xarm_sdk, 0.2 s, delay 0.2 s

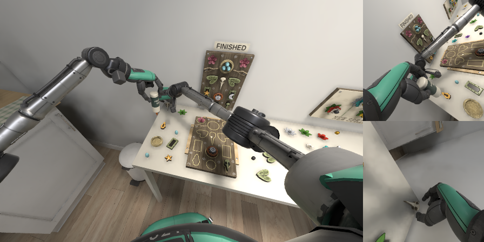R 732 -63 31, 52 -22 -82, 41 91 1, 22, tips 15 21 124, 15 72 125, 7 44 74, -10 40 66, -22 39 59. L 544 3 205, 8 -17 -98, -41 89 -19, 28, tips 15 -25 124, 24 -68 125, 6 -68 125, -10 -43 56, -22 -42 51. Base. Head -12 42. Camera 112 -17 497, 68 -15 -72, -21 -98 1
right.set_servo_cartesian([731.6, -62.5, 30.9, 179.4, 34.4, 155.7])
right.set_gripper_position(192)
right.move_thumb(14.9, 21.3, 124.3)
right.move_index(14.9, 72.4, 125.3)
right.move_middle(6.5, 43.7, 74.3)
right.move_ring(-9.8, 40.2, 66.0)
right.move_little(-21.5, 39.1, 59.2)
left.set_servo_cartesian([544.3, 2.7, 204.9, -169.3, 0.0, -155.5])
left.set_gripper_position(248)
left.move_thumb(15.3, -25.2, 124.2)
left.move_index(24.2, -68.0, 125.2)
left.move_middle(6.3, -68.3, 125.1)
left.move_ring(-9.9, -42.9, 55.5)
left.move_little(-21.7, -41.7, 51.0)
base.move(0.0, 0.0, 0.0)
head.move(-12.0, 42.1)

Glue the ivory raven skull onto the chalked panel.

right.set_servo_cartesian([731.1, -62.1, 20.1, 179.4, 34.4, 155.8])
right.set_gripper_position(196)
right.move_thumb(15.0, 20.8, 124.3)
right.move_index(14.8, 72.5, 125.2)
right.move_middle(6.7, 43.6, 74.2)
right.move_ring(-10.1, 40.2, 66.4)
right.move_little(-21.5, 39.1, 59.3)
left.set_servo_cartesian([544.2, 2.7, 205.2, -169.3, 0.0, -155.5])
left.set_gripper_position(115)
left.move_thumb(15.4, -34.1, 122.2)
left.move_index(23.1, -64.8, 124.8)
left.move_middle(6.3, -64.0, 123.7)
left.move_ring(-10.0, -43.2, 55.1)
left.move_little(-21.1, -40.8, 51.8)
base.move(-0.1, -0.1, 0.0)
head.move(-12.0, 42.0)
